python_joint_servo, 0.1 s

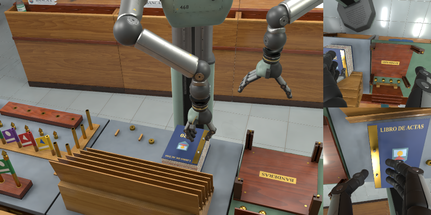R joints 89 10 -119 91 -60 -2 -78, 484 -31 150, 0 1 -100, -37 -93 -1, 38, tips 0 -29 145, 23 27 146, 0 27 147, -23 27 146. L joints 108 49 -115 125 -73 5 51, 427 225 303, -2 -4 -100, 38 92 -4, 126, tips 0 93 134, 23 -90 136, 0 -91 136, -23 -91 136. Torso joints 890. Base. Camera 1560 -166 1165, -78 -1 -62, 4 100 -6
right.servo_j([1.547, 0.179, -2.082, 1.591, -1.048, -0.035, -1.353])
right.gripper.move(0.038)
right.move_thumb(0.000, -0.029, 0.145)
right.move_index(0.023, 0.027, 0.146)
right.move_middle(0.000, 0.027, 0.147)
right.move_ring(-0.023, 0.027, 0.146)
left.servo_j([1.882, 0.862, -2.004, 2.173, -1.270, 0.085, 0.886])
left.gripper.move(0.126)
left.move_thumb(0.000, 0.093, 0.134)
left.move_index(0.023, -0.090, 0.136)
left.move_middle(0.000, -0.091, 0.136)
left.move_ring(-0.023, -0.091, 0.136)
torso.move(0.890)
base.move(0.000, 0.000, 0.000)

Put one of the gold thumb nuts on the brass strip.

right.servo_j([1.543, 0.258, -2.064, 1.685, -1.069, -0.083, -1.209])
right.move_index(0.023, 0.028, 0.147)
right.move_middle(0.000, 0.026, 0.147)
right.move_ring(-0.023, 0.027, 0.147)
left.servo_j([1.882, 0.860, -2.004, 2.173, -1.270, 0.085, 0.888])
left.move_middle(0.000, -0.090, 0.136)
left.move_ring(-0.023, -0.090, 0.136)
